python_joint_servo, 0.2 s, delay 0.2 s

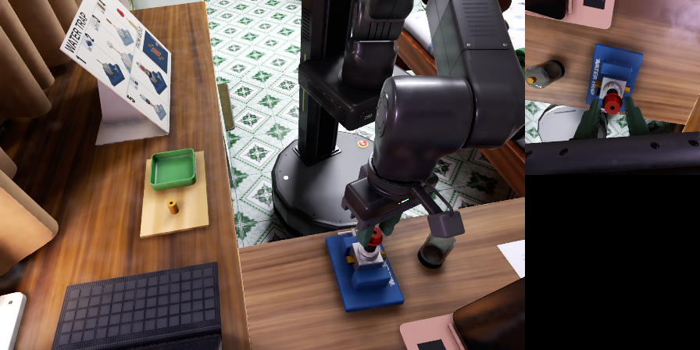R joints 33 49 55 0 76 149, 553 -402 884, 0 0 -100, -4 -100 0, 31. Torso joints 347. Camera 730 -655 1335, -61 26 -75, 45 89 -6
arm.servo_j([0.582, 0.862, 0.957, 0.002, 1.321, 2.603])
arm.gripper.move(0.031)
torso.move(0.347)

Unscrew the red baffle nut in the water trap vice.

arm.servo_j([0.581, 0.864, 0.953, 0.002, 1.326, 2.602])
arm.gripper.move(0.000)
